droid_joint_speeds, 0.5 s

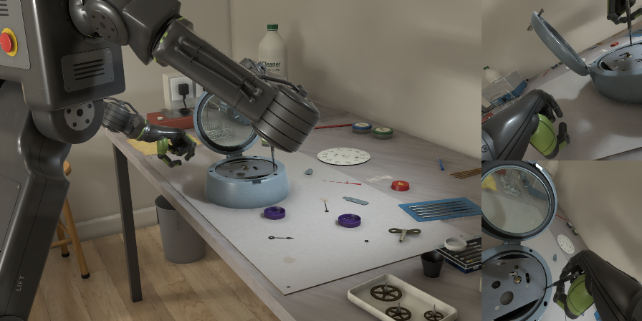R joints 28 51 -50 120 19 -67 49, 460 -211 124, 12 -5 -99, 98 16 11, 0, tips 19 36 106, 19 53 108, 6 45 63, -10 43 56, -22 42 51. L joints 44 43 -92 103 -17 -37 98, 449 77 26, 22 -29 -93, -91 29 -31, 3, tips 17 -34 107, 18 -60 107, 6 -43 74, -10 -40 66, -21 -39 59. Torso joints 472. Base. Camera -620 -997 554, 73 60 -33, 62 -78 -4

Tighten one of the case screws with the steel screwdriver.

[0.56, 0.31, -0.50, -0.43, 1.81, 0.88, -2.16, 1.00, 0.002, 0.008, -0.005, 0.002, -0.008, -0.005, 0.000, 0.000, 0.000, 0.000, 0.000, 0.000, 0.000, 0.000, 0.000, 0.01, 0.00, 0.00, 0.01, 0.01, -0.01, 0.00, 0.97, 0.000, 0.000, 0.000, 0.000, 0.000, 0.000, 0.000, 0.000, 0.000, 0.000, 0.000, 0.000, 0.000, 0.000, 0.000, -0.002, 0.000, 0.000, 0.000]
